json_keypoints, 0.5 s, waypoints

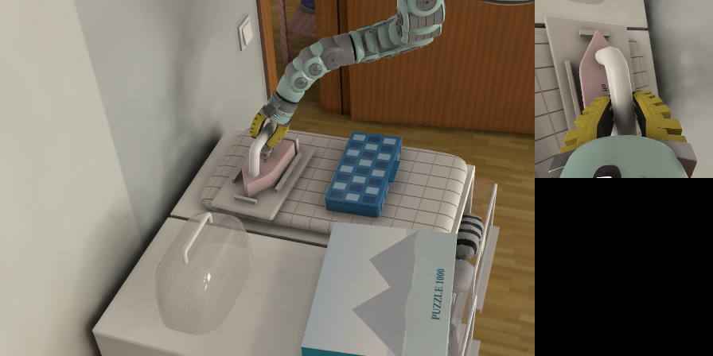R 547 -216 153, 55 -11 -83, 56 -69 46, 21. Camera 1145 1253 1329, -29 -71 -64, -89 45 -10
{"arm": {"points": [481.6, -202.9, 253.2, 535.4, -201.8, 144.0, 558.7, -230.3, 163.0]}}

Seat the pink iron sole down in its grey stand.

{"arm": {"points": [481.7, -203.8, 253.2, 531.3, -197.6, 140.4, 563.1, -236.4, 166.5]}}
